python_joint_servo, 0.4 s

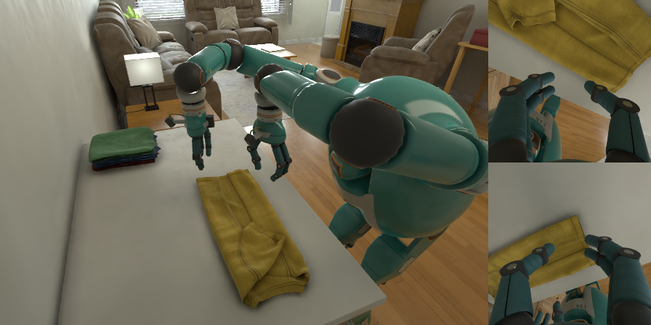R joints 127 66 -82 96 -71 94 -8, 520 -175 107, -6 -2 -100, -42 -91 4, 45, tips 0 -32 146, 12 31 147, -12 31 147. L joints 140 39 -82 106 -66 85 31, 379 -45 116, 1 3 -100, 42 -91 -2, 45, tips 0 32 145, 12 -30 147, -12 -31 147. Torso joints 367. Base. Camera 663 508 555, -31 -77 -56, -93 37 0
right.servo_j([2.213, 1.159, -1.435, 1.671, -1.240, 1.644, -0.140])
right.gripper.move(0.045)
right.move_thumb(0.000, -0.032, 0.146)
right.move_index(0.012, 0.031, 0.147)
right.move_middle(-0.012, 0.031, 0.147)
left.servo_j([2.442, 0.674, -1.428, 1.854, -1.159, 1.492, 0.543])
left.gripper.move(0.045)
left.move_thumb(0.000, 0.032, 0.145)
left.move_index(0.012, -0.030, 0.147)
left.move_middle(-0.012, -0.031, 0.147)
torso.move(0.367)
base.move(0.000, 0.000, 0.000)

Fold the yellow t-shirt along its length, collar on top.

right.servo_j([2.177, 1.159, -1.406, 1.685, -1.273, 1.630, -0.397])
right.move_index(0.012, 0.031, 0.146)
left.servo_j([2.426, 0.572, -1.408, 1.777, -1.224, 1.486, 0.307])
left.move_index(0.012, -0.031, 0.147)
